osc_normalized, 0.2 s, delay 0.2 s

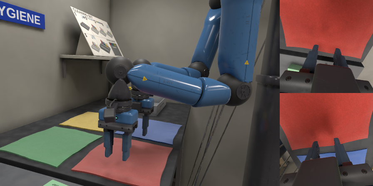R 343 161 62, 1 0 -100, 100 1 1, 38. L 344 344 62, 1 0 -100, -100 -1 -1, 40. Base. Camera 149 786 312, 29 -94 -17, -95 -31 4

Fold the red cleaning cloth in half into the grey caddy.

[0.008, -0.003, -0.102, 0.000, 0.000, 0.000, 0.19, 0.004, -0.005, -0.099, -0.006, 0.013, -0.014, 0.15, 0.000, 0.000, 0.000]
